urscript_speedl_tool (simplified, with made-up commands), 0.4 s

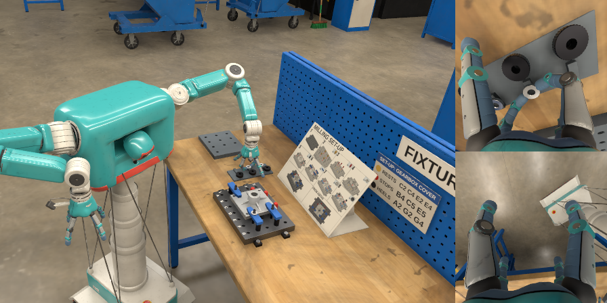R -388 912 968, -1 100 1, 49 0 87, 126, tips 0 -73 123, 72 0 123, 0 72 123, -72 0 123. L 164 1066 1577, 0 100 0, -73 0 -69, 19, tips 0 17 111, 91 0 113, 0 -15 111, -89 0 115. Base. Camera 1079, 3 53 85, 100 -6 0

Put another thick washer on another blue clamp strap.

right: speedl(in_tool([0.000, 0.000, 0.000, 0.00, 0.00, 0.00]), a=5)
right: rq_move(0)
right: set_thumb([0.000, 0.000, 0.000])
right: set_index([0.000, 0.000, 0.000])
right: set_middle([0.000, 0.000, 0.000])
right: set_ring([0.000, 0.000, 0.000])
left: speedl(in_tool([-0.001, 0.001, -0.005, 0.00, 0.00, 0.00]), a=5)
left: rq_move(246)
left: set_thumb([0.000, 0.000, 0.000])
left: set_index([-0.010, 0.000, 0.008])
left: set_middle([0.000, 0.000, 0.000])
left: set_ring([0.003, 0.000, 0.002])
set_base([0.000, 0.000, 0.000])
